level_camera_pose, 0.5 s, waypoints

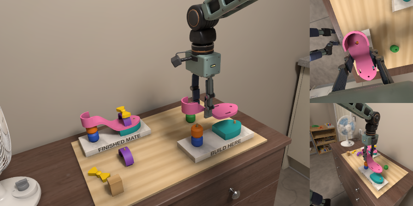R 119 389 705, -1 100 -1, -47 0 88, 50. Base. Camera 1444, -4 46 89, 100 8 0
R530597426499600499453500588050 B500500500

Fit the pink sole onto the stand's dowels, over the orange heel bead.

R536609430500600500453499588044
